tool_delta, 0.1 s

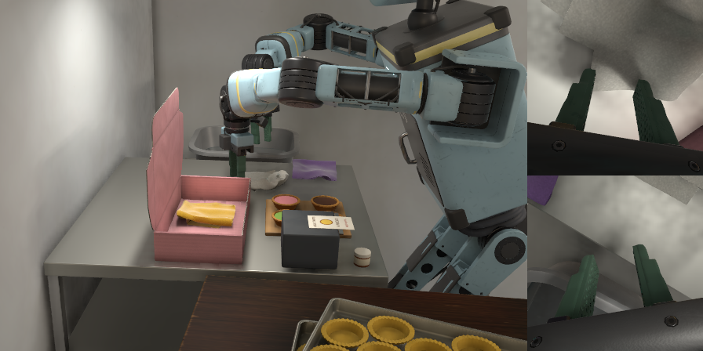R 11 503 1663, 9 99 -9, -73 0 -68, 34. L -53 555 1497, 2 100 -2, 43 -3 -90, 37. Base. Camera 580, 1 35 94, 100 -3 0

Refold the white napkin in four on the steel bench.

R500500500 L500500509500499499500
